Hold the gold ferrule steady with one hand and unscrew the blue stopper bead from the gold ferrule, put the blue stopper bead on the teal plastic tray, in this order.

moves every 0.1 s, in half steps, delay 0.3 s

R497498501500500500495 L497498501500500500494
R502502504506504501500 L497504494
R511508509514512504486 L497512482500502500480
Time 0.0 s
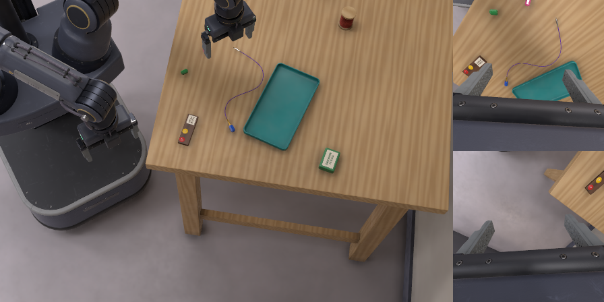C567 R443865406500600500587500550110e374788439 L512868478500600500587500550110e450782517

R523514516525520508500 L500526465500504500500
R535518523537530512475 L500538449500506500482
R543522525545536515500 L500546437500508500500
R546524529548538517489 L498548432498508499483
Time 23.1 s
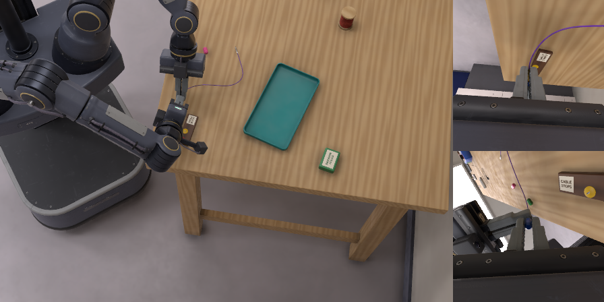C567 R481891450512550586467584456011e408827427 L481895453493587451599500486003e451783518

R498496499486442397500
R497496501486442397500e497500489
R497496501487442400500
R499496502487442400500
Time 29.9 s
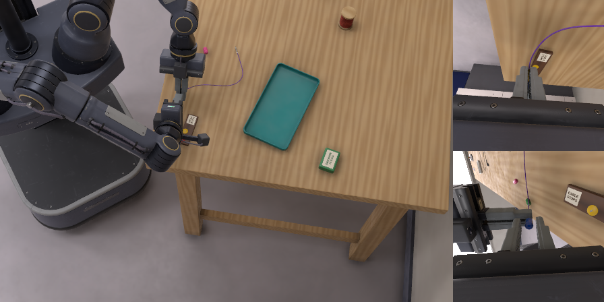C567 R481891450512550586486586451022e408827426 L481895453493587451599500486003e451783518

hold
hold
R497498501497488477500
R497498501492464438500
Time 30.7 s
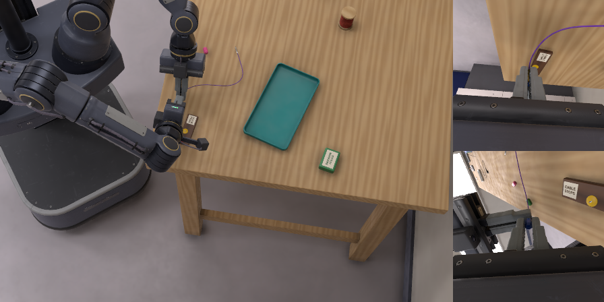C567 R481891450512550586492586450011e408827426 L481895453493587451599500486003e451783518

R497496501487442400500
R497496501486440397500
R497496501487442400500
R497496501487440400500
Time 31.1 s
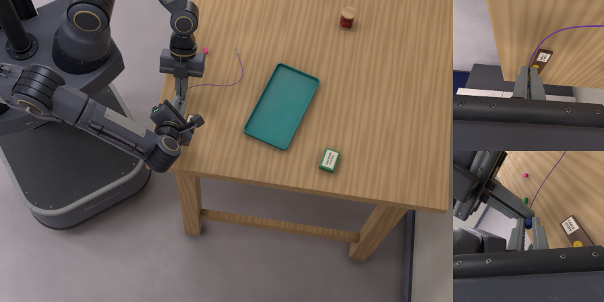C567 R481892450512550586569558456011e407827423 L481895453493587451599500486003e451783518

R497498501487440400500
R497498501487442400500
R497498501488440398500
R497496501487442400500e496506486
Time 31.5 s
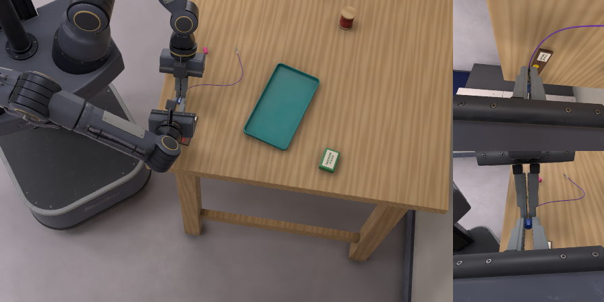C567 R481891450512551585599487494011e405828419 L481895453493587450599500486003e451783518

R497496501487442400500
R496496500485440399500
R496496500487442402500
R496498500487440400500
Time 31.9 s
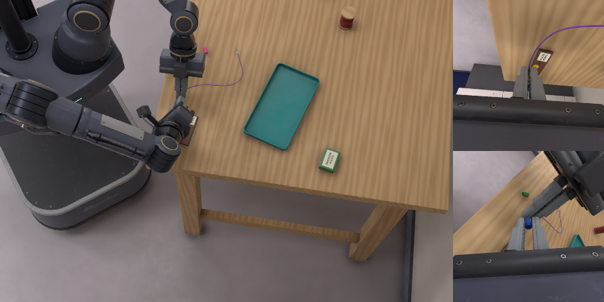C567 R481891450512550586558426535011e404829415 L481895453493587451599500486003e451783518

R496498500487440400500
R496498500487440400500
R497498498487442400500
R497496498486442397500
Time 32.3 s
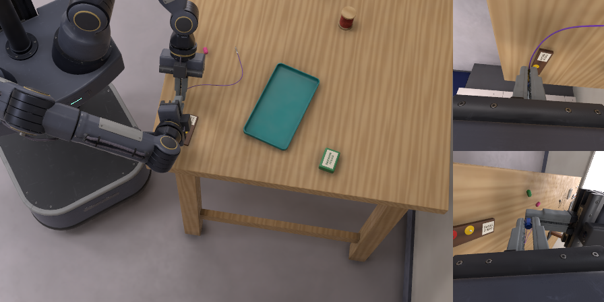C567 R481891450512550586475418552011e402830412 L481895453493587451599500486003e451783518

R497498498485442399500
R497498498485440399500
R497498498487440400500e496516486
R497498498487442400500
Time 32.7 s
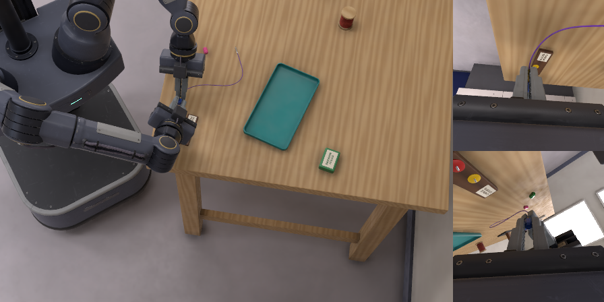C567 R481891450512550586411468532011e401833407 L481895453493587451599500486003e451783518

R497498498486440397500
R497496498487440400500
R497496498491454421500
R498496499495478460500
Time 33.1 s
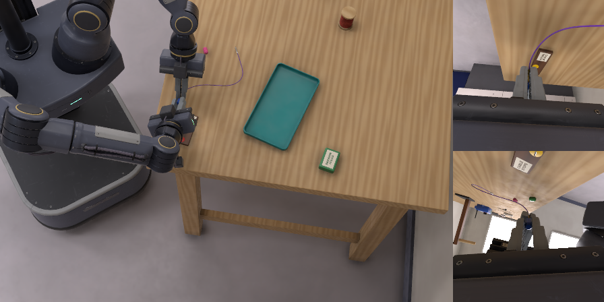C567 R481891450512550586410542488011e399836404 L481895453493587451599500486003e451783518

hold
hold
R497496498500500500511
hold
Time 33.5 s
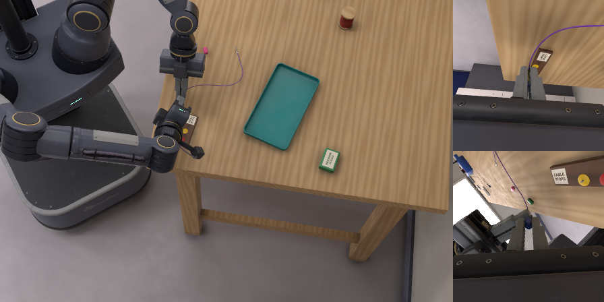C567 R481891450512550586452578461011e398839401 L481895453493587450599500486003e451783518

hold
hold
hold
hold
R497500501501504505500
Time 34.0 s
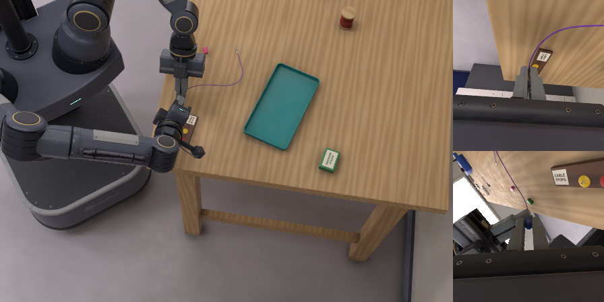C567 R481891450512550586452578460018e398839401 L481895453493587451599500486003e451783518

R497500501506524541500
R497500501512546579500
R498498503514556596500
R498498503514558599500
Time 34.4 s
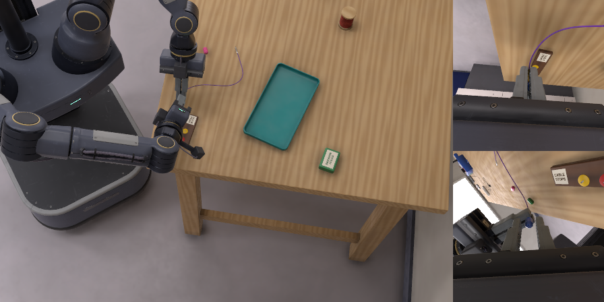C567 R481891449512550586451578461022e398839401 L481895453493587451599500486003e451783518

R498498503513558600500
R497498501513558600500
R497498501513558600500
R497500501513558600500
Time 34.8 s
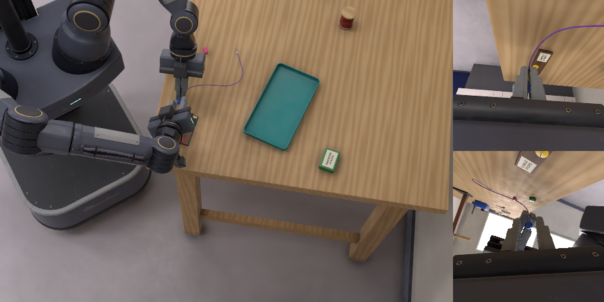C567 R481891450512550586405530496022e399836404 L481895453493587451599500486003e451783518

R497498501515558601500
R497498501514558599500e511488525
R497498501513558600500
R496498502514558599500
